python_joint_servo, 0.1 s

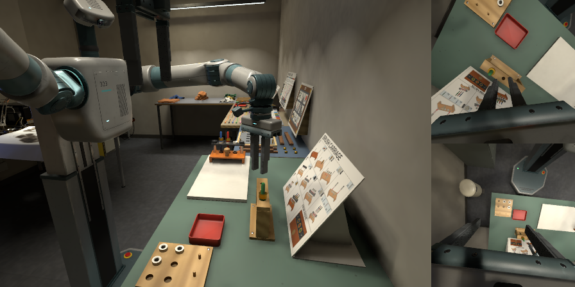R joints 135 58 -101 110 -58 108 -125, 463 -348 512, 0 0 -100, 0 100 0, 128. L joints 95 -3 -100 61 99 -83 110, 683 -99 212, 1 0 -100, -74 68 0, 29. Torso joints 762. Base. Camera 698 -831 528, -20 93 -30, 98 20 -3
right.servo_j([2.361, 1.013, -1.757, 1.919, -1.007, 1.882, -2.185])
right.gripper.move(0.128)
left.servo_j([1.657, -0.048, -1.750, 1.067, 1.726, -1.450, 1.928])
left.gripper.move(0.029)
torso.move(0.762)
base.move(0.000, 0.000, 0.000)

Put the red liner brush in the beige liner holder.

right.servo_j([2.362, 1.014, -1.757, 1.918, -1.007, 1.884, -2.186])
left.servo_j([1.682, 0.147, -1.764, 1.344, 1.717, -1.426, 2.006])
